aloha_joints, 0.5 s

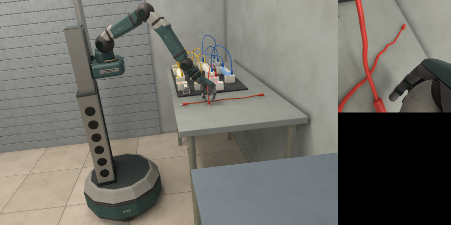R joints 35 56 93 -10 -26, 578 -369 834, -7 -27 -96, 97 -26 0, 13, tips 15 27 124, 15 66 125, 7 43 74. Torso joints 685. Base. Camera 86 -1699 1371, 17 90 -39, 97 -23 -10
[0.618, 0.983, 1.631, -0.172, -0.449, 0.13, 0.015, 0.027, 0.124, 0.015, 0.066, 0.125, 0.007, 0.043, 0.074, 0.685, 0.000, 0.000, 0.000]

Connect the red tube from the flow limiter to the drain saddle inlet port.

[0.612, 1.017, 1.621, -0.197, -0.450, 0.14, 0.015, 0.027, 0.124, 0.015, 0.066, 0.126, 0.007, 0.043, 0.074, 0.686, 0.000, 0.000, 0.001]
